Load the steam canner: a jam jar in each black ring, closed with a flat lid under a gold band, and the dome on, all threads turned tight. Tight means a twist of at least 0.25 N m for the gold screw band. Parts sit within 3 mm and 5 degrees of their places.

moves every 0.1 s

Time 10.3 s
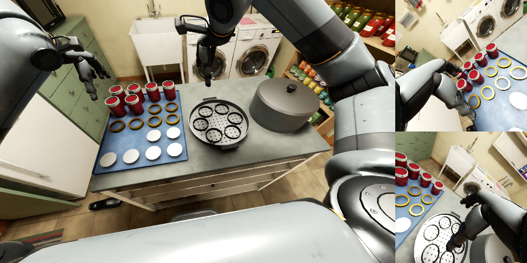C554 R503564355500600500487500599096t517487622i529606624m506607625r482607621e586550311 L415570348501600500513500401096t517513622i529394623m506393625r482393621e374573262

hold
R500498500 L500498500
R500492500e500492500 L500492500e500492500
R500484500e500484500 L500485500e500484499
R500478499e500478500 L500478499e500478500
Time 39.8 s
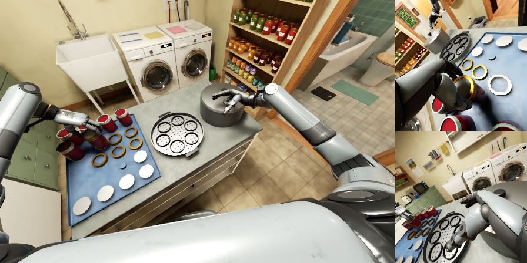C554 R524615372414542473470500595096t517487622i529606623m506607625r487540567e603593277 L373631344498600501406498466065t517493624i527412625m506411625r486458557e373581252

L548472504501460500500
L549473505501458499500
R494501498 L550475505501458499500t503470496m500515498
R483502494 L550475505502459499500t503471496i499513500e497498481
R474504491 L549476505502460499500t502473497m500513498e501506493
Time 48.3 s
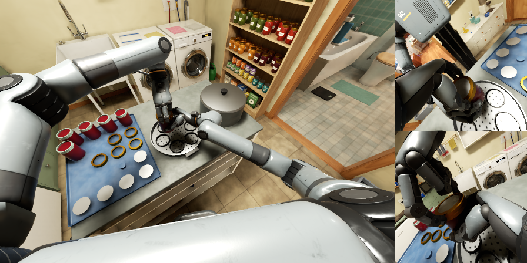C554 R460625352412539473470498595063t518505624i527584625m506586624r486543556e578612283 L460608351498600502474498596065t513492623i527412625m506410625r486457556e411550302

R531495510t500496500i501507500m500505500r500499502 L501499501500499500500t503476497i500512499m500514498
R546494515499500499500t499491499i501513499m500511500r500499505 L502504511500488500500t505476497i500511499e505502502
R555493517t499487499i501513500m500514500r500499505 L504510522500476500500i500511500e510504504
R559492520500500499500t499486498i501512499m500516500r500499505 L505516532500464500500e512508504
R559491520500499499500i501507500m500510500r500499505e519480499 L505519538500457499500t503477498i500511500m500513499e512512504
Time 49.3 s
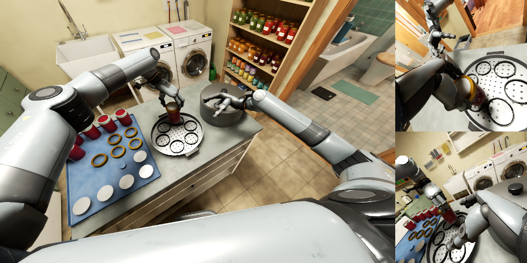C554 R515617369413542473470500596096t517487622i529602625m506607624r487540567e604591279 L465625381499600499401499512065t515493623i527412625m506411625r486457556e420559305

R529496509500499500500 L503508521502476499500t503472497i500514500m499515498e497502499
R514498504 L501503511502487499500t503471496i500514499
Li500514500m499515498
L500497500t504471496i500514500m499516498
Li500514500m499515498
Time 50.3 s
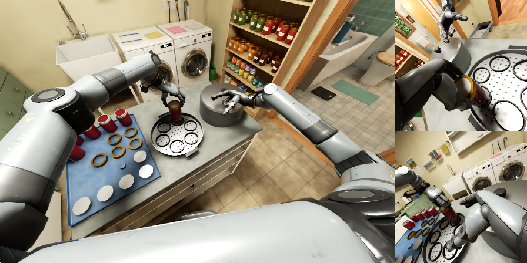C554 R523616372414542472470500595096t517487622i529602625m506607624r487540567e604590278 L466627387500600500401500490065t517492624i527412625m506411625r486457556e420560305

Lt501474497i500513500m499514498
Lt501475497i500512500m499513498
Lt502476497i500512500m499513498
Li500512500m499513498
hold
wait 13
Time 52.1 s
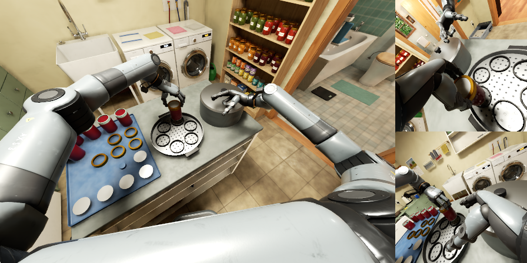C554 R523616372414542472470500595096t517487622i529602625m506607624r487540567e604590278 L466627387500600500401500490065t517493624i527411625m506411625r486457556e420560305

L501509497
L502519495
L502519496
L501513498
L501509499
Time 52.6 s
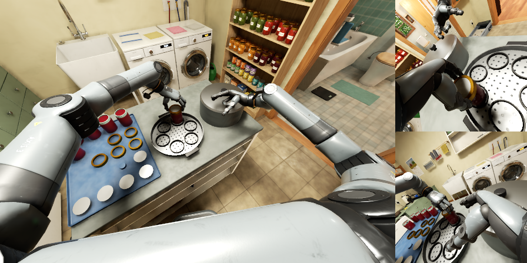C554 R523616372414542472470500595096t517487622i529602625m506607624r487540567e604590278 L466635386500600500401500490065t517493624i527411625m506411625r486457556e420564304

L500507498
L500503499
hold
hold
hold
hold
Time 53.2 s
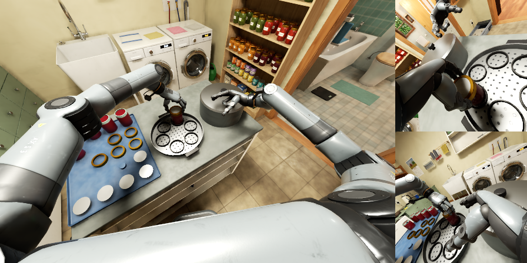C554 R523616372414542472470500595096t517487622i529602625m506607624r487540567e604590279 L467637386500600500401500490065t517493623i527411625m506411625r486457556e421565305

hold
hold
Lt501475497i500512500m499513498
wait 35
Lt502481499i500509500m499510499
Lt501494500i500503500m500504500
Lt500501500i500499500m500499500
Lt500501500i500499500m500499500
L500500499t500501500i500498500m500498500
L500495499500499500500t500502500i500498500m500498500
L500482500501495500500t500506500i500495500m500494500r500501502
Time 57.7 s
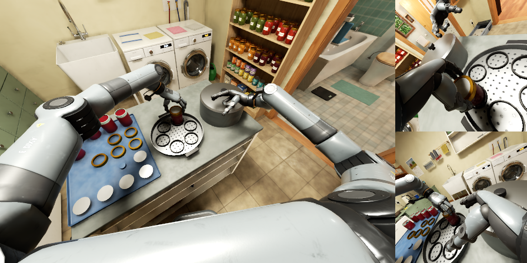C554 R523616372414542472470500595096t517487622i529604624m506607624r487540567e604590278 L467636386500600500401500489071t517495623i528409625m506408625r486457556e420564304

L498471498501490500500t500508500i500495500m500494500r500502506e473477495
L490475488500485500500t500505500i500498500m500496500r500503506e459469485
Re500500500 L483484476500480500500m500501500r500502507e450469477
L478495468500477500500r500501505e450469469
L473507461500475499500e457469468
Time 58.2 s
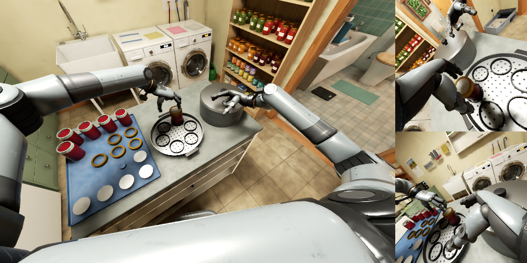C554 R523616372414542472469500595096t517487622i529604624m506607624r487540567e604590279 L460626378499600501409499459082t516502623i528405625m506404625r487460565e398549295

L472514459500476499500r500500502
L477515463500479499500
L481513468499482499500
L483513470499484499500e479499475
L481515468499483499500e468523464
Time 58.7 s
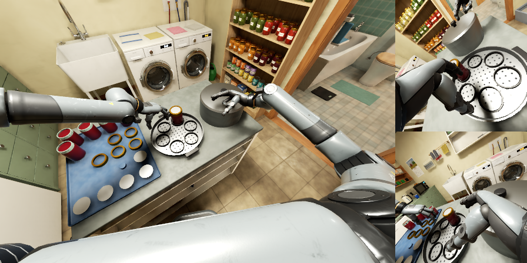C554 R523616372414542472469500595096t517487622i529604624m506607624r487540567e604590279 L446634359499600501431500428081t516502623i528405625m506404625r487460567e384538281

L477517466500480499500e467533458
L472519464500478500500
L470522460500476500500
L470525459501474500500
L471526460501474500500
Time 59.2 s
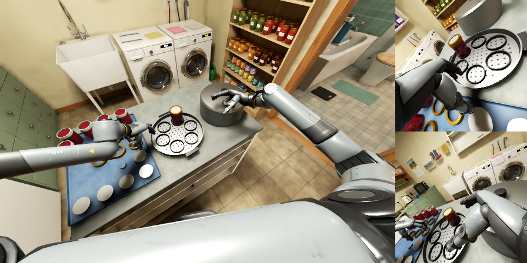C554 R523616372414542472470500595096t517487622i529604624m506607624r487540567e604590279 L432644339500600501466501406081t516502623i528405625m506404625r487460567e370553257

L474523465500477500500
L480517474500483500500
L488511484500490500500
L495505494500496501500
hold
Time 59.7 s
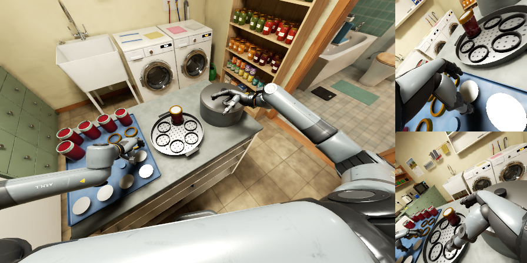C554 R523616372414542472470500595096t517487622i529604624m506607624r487540567e604590279 L423652327500600501493501400081t516502623i528405625m506404625r487460567e367556247

L500500500
hold
hold
hold
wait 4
L500501501
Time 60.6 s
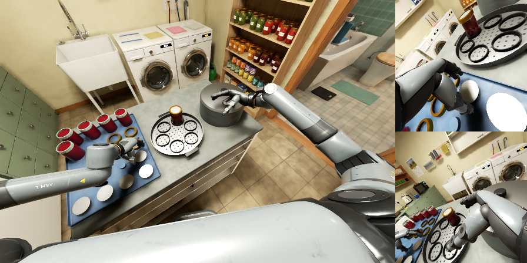C554 R523616372414542472470500595096t517487622i529604624m506607624r487540567e604590279 L423652327500600501492501400081t516502623i528405625m506404625r487460567e367556247

hold
hold
hold
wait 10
L501509499500500499500
L501517499500500498500
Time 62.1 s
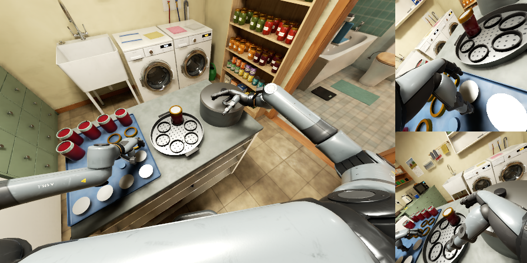C554 R523616372414542472470500595096t517487622i529604624m506607624r487540567e604590279 L423655327501600501493501400081t516502623i528405625m506404625r487460567e367559248

L501517500
L500513501
L501510500
L500508499
L500505499
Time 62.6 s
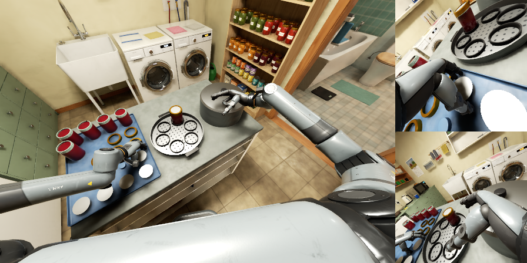C554 R523616372414542472470500595096t517487622i529604624m506607624r487540567e604590279 L423660327502600501492501400081t516502623i528405625m506405625r487460567e368563249

hold
hold
Lm500501500
hold
L500499499
L500495499e500493502
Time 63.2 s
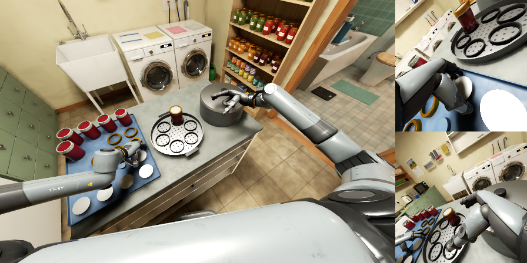C554 R523616372414542472470500595096t517487622i529604624m506607624r487540567e604590279 L423660327502600501493502400081t516502623i528405625m506405625r487460567e367563248

L500494500
hold
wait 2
Lt501496500i500503500m500503500
Lt501494501
Lt501494501
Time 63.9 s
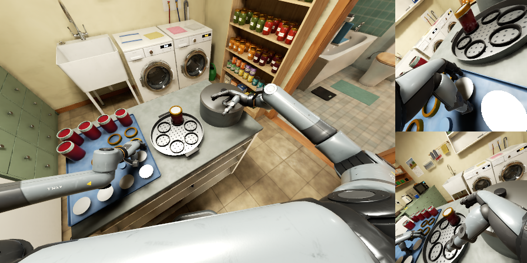C554 R523616372414542472470500595096t517487622i529604624m506607624r487540567e604590279 L423660327502600501492501400075t517499624i528407625m506407625r487460567e368562249

Lt501495500i500503500m500503500
hold
Li500503500m500503500
Lt500497500i500503500m500503500
hold
Lt500497500i500503500m500503500
Li500503500
Lt501498500m500503500
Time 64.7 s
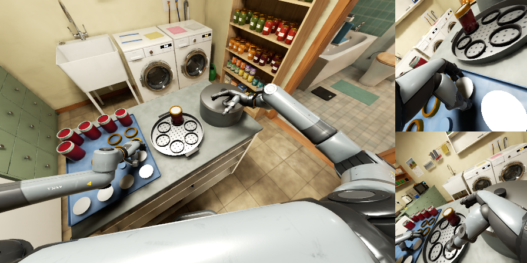C554 R523616372414542472470500595096t517487622i529604624m506607624r487540567e604590279 L423660327502600501493501400062t518492624i527414625m506413625r487460567e367562249

Li500503500
Lt501497500m500503500
hold
L498496500500498500500t500496500i500503500
L491484500500492500500m500503500
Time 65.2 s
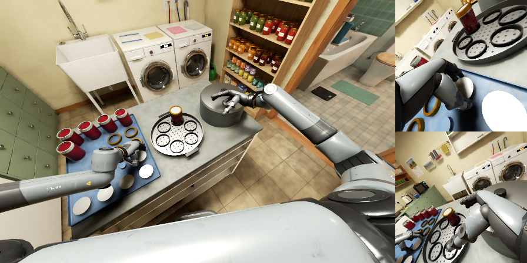C554 R523616372414542472470500595096t517487622i529604624m506607624r487540567e604590279 L423658327502600501495501400060t519492624i527415625m506415625r487460567e367561249

L480473501500486500500
L464471502500480500500
L452474502500475500500
L445477502500473501500
L443480502500473501500
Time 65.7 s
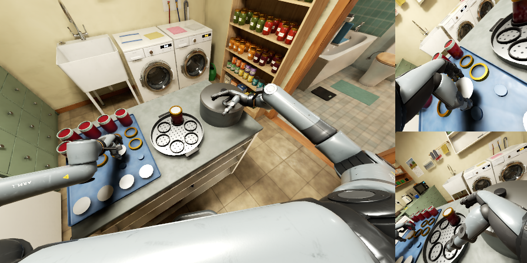C554 R523616372414542472470500595096t517487622i529604624m506607624r487540567e604590279 L400644329501600501537501407060t519492624i527416625m506415625r487460567e366550240

L443481502500474501500
L443481502500474501500
L443480502500473501500
L443481502500473501500
L442483502499473501500
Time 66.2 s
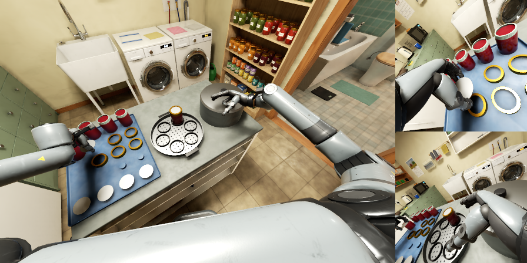C554 R523616372414542472470500595096t517487622i529604624m506607624r487540567e604590279 L368634330500600501577501436060t519492624i527416625m506415625r487460567e367543236

L442486502499473501500
L444490502500474501500e500501509
L449493503500477501500e500503513
L460496502500482501500e500504512
L474499501500488501500
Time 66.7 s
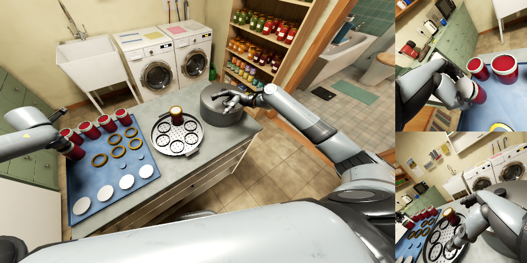C554 R523616372414542473470500595096t517487622i529604624m506607624r487540567e604590278 L342630332500600500596500473060t519492624i527416625m506415625r487460567e367543240

L489500500
L498499500
hold
hold
hold
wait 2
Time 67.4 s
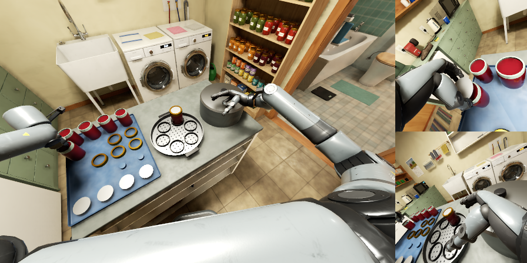C554 R523616372414542472470500595096t517487622i529604624m506607624r487540567e604590279 L340630332499600501597501475060t519492624i527416625m506415625r487460567e367544241

L500500500
hold
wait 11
L500512501500500499500
L500523503
L500522502
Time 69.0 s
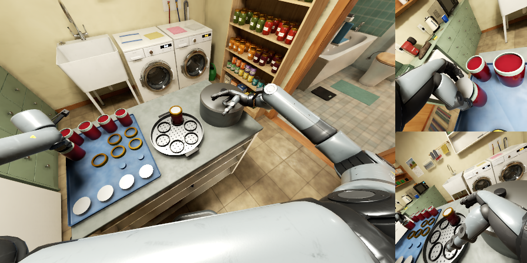C554 R523616372414542472470500595096t517487622i529604624m506607624r487540567e604590279 L341636333500600500597500476060t519492624i527416625m506415625r487460567e367546243

L499514501
L500506500
hold
hold
hold
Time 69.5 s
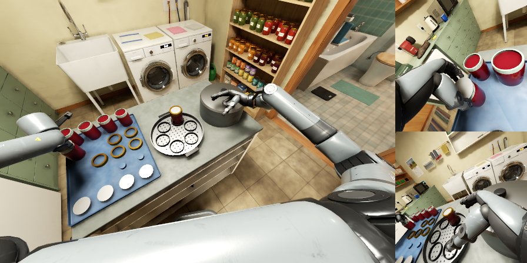C554 R523616372414542472470500595096t517487622i529604624m506607624r487540567e604590279 L341639333500600501597500475060t519492624i527416625m506415625r487460567e367548245

Lt499503500i500497500m500497500
Lt499505500
Lt499506500
Li500497500m500497500
hold
Lt499502500i500498500m500498500
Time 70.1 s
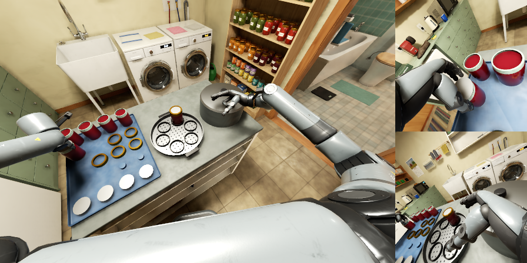C554 R523616372414542472470500595096t517487622i529604624m506607624r487540567e604590279 L341639333500600501597500475072t517498624i527411625m506410625r487460567e367548245

Li500498500m500498500
Lm500498500
hold
Li500499500m500498500
Li500499500
hold
Li500499500
hold
hold
Li500499500
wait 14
L501498499t500501500i500498500m500499500
L507485498500499500500t500504500i500496500m500496500
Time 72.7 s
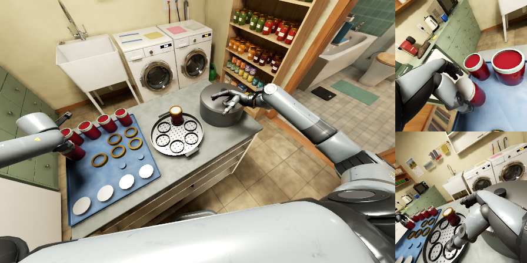C554 R523616372414542472470500595096t517487622i529604624m506607624r487540567e604590279 L341638332500600500597500476078t517500624i528406625m506407625r487460567e367548244

L516472496500497500500
L535470492500496500500
L551478488500495499500i500499500
L554502487499494499500
L547527488499493500500
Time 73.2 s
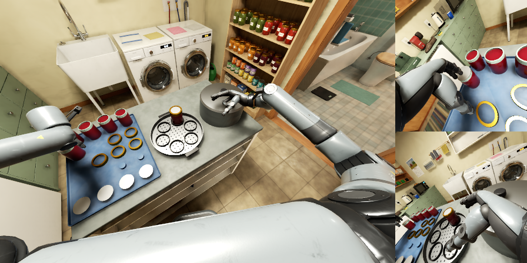C554 R523616372414542472469500595096t517487622i529604624m506607624r487540567e604590279 L362630327500600501599500485084t517504624i528403625m506403625r487460567e366543241

L535547491499494500500e500521522
L521554495499495500500e501525524
L512546497500496499500e502525518
L508532497500497499500
L504516498
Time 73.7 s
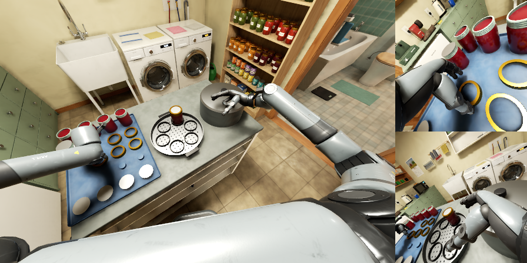C554 R523616372414542472470500595096t517487622i529604624m506607624r487540567e604590278 L372652324500600500600500493084t517504624i528403625m506403625r487460567e368555250

hold
hold
L500500500
hold
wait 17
L501509500501500500500
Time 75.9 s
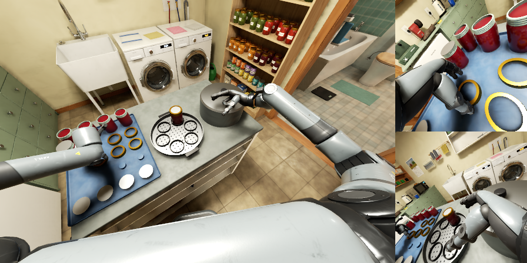C554 R523616372414542472470500595096t517487622i529604624m506607624r487540567e604590279 L372653324500600500600500493084t517504624i528403625m506403625r487460567e368556251

L501518500
L501519500
L500515500
L500508500
hold
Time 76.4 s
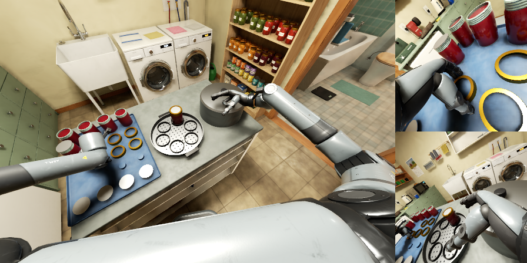C554 R523616372414542472470500595096t517487622i529604624m506607624r487540567e604590279 L372661324501600501600499493084t517504624i528403625m506403625r487460567e368560253

hold
hold
hold
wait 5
Lt500496500i500504500m500504500
Lt500491500i499510500m500509500
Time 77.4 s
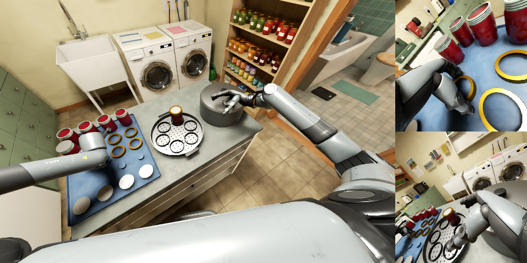C554 R523616372414542472470500595096t517487622i529604624m506607624r487540567e604590279 L372660324500600501600500493082t517503624i528404625m506404625r487460567e368560253

Lt500489500i499512500m500511500
Lt500490500i500504500m500505500
Lt500495500i500501500
Lt501483500i500507500m500508499r500500498
Lt502472498i499514500m500515498r500500497
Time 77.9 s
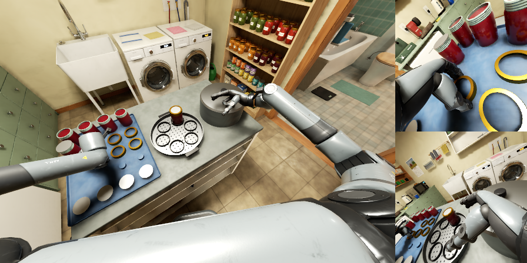C554 R523616372414542472470500595096t517487622i529604624m506607624r487540567e604590279 L372660324500600501600500493066t517494624i527412625m506411625r487460565e368560253

Lt502470497i499515500m500516497r500500497
L500494500500498499500t502468496i499517499m500518497r500500497
L500478500500492500500r500500497
L497461501500485500500r500500497
L492449502500478500500t502468495r500500497
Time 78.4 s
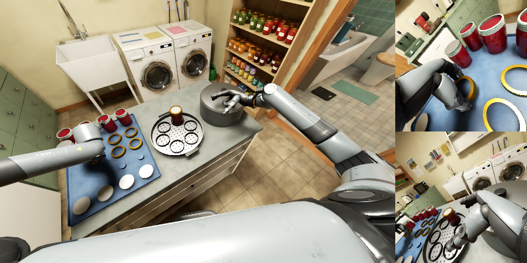C554 R523616372414542472470500595096t517487622i529604624m506607624r487540567e604590279 L371649324501600501600499509065t516494624i527414625m506412625r487460561e368557252

Re500499500 L483446504500473500500e501479503
L468452508499470500500r500499498
L455465512499470500500
L447480513499470500500
L448491512499473500500t503469496m500517497r500499498
